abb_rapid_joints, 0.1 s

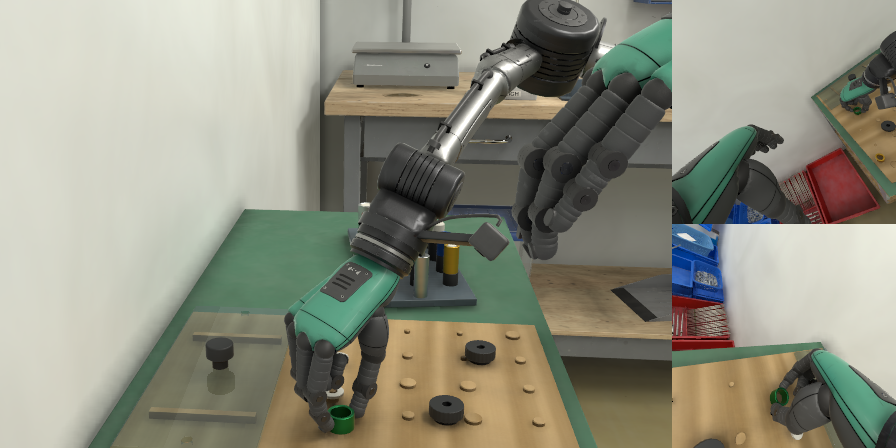R joints 120 13 -117 81 89 -38 35, 603 80 846, 0 -1 -100, 77 64 -1, 10, tips 15 30 124, 15 65 125, 6 44 73, -10 40 65, -22 39 58. L joints 108 79 -51 122 88 -99 41, 440 295 1094, 0 1 -100, -100 1 0, 96, tips 15 12 123, 21 -106 124, 4 -106 125, -13 -107 122, -28 -104 102. Torso joints 161. Base. Camera 603 702 1227, 1 -95 -31, -100 -1 1
T_ROB_R: MoveAbsJ [120.1,12.5,-116.7,81.5,89.0,-38.4,34.6], vmax, fine, tool0;
T_ROB_R: g_MoveTo 9.6;
T_ROB_R: Set_thumb [15.1,29.8,124.4];
T_ROB_R: Set_index [15.1,65.2,125.1];
T_ROB_R: Set_middle [6.1,43.7,73.1];
T_ROB_R: Set_ring [-9.9,40.0,64.8];
T_ROB_R: Set_little [-21.5,39.2,58.4];
T_ROB_L: MoveAbsJ [107.5,78.6,-51.4,122.4,88.1,-98.7,41.1], vmax, fine, tool0;
T_ROB_L: g_MoveTo 96.0;
T_ROB_L: Set_thumb [15.1,12.0,123.1];
T_ROB_L: Set_index [21.1,-105.7,124.2];
T_ROB_L: Set_middle [4.0,-106.2,125.3];
T_ROB_L: Set_ring [-12.5,-106.9,121.5];
T_ROB_L: Set_little [-28.1,-104.4,102.2];
Set_torso [161.3];
Set_base [0.0,0.0,0.0];

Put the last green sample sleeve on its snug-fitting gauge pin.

T_ROB_R: MoveAbsJ [120.3,12.6,-116.4,81.5,89.4,-38.7,34.3], vmax, fine, tool0;
T_ROB_R: g_MoveTo 0.0;
T_ROB_R: Set_thumb [17.0,44.2,119.6];
T_ROB_R: Set_index [17.2,51.7,121.2];
T_ROB_R: Set_middle [6.1,43.7,70.1];
T_ROB_R: Set_ring [-9.9,40.0,61.8];
T_ROB_R: Set_little [-20.6,39.9,56.4];
Set_base [0.0,0.1,0.0];
